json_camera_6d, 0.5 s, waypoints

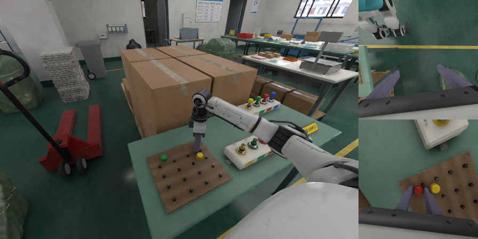R 86 129 682, 0 81 59, -12 59 -80, 38. L -479 199 146, 0 81 59, -82 34 -46, 128. Base. Camera 527, 0 -81 -59
{"right": {"position": [0.086, 0.129, 0.682], "rotation": [0.993, 0.073, -0.094, -0.119, 0.587, -0.801], "gripper": 0.038}, "left": {"position": [-0.479, 0.199, 0.146], "rotation": [0.576, 0.484, -0.659, -0.818, 0.341, -0.464], "gripper": 0.128}, "base": [0.000, 0.000, 0.000]}

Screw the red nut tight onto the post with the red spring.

{"right": {"position": [0.086, 0.116, 0.673], "rotation": [0.993, 0.073, -0.095, -0.120, 0.587, -0.800], "gripper": 0.021}, "left": {"position": [-0.479, 0.199, 0.146], "rotation": [0.576, 0.484, -0.659, -0.818, 0.341, -0.464], "gripper": 0.128}, "base": [0.000, 0.000, 0.000]}
